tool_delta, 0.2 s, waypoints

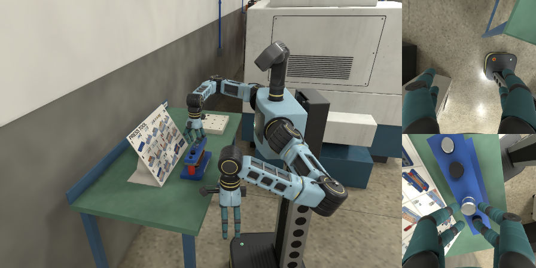R -55 711 1253, -5 100 -8, 83 0 -56, 30, tips 18 -23 131, 19 23 131, -19 16 129, -19 -16 129. L 72 657 656, 0 100 0, -1 0 100, 112, tips 19 66 131, 19 -66 131, -19 -66 131, -19 66 131. Base. Camera 1738, -1 47 88, 100 3 0

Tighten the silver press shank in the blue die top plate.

R503511499493500425499t500500500i500499500m500505501r500495501 L500500500 B500500500
